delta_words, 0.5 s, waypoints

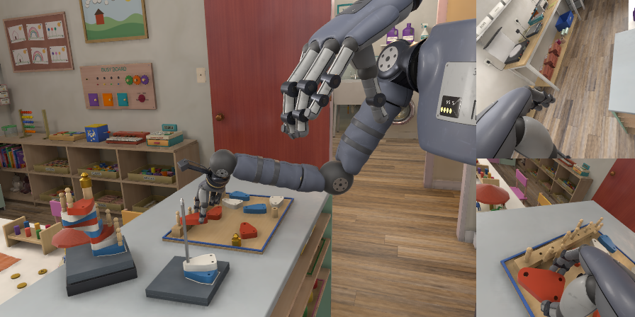R -137 456 1050, -26 97 -5, -18 0 98, 44, tips 15 18 124, 25 76 125, 7 76 125, -10 40 60, -21 40 54. L 109 75 426, 0 100 0, 95 0 32, 96, tips 15 12 123, 21 -106 124, 4 -106 125, -13 -107 122, -28 -104 102. Base. Camera 541, -1 26 96, 100 5 0

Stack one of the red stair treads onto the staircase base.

R right 2 up 110 near 58 ccw 21 close 15t506543484i496475494m499479493r500502497l500502497 L right 0 tipaway 0
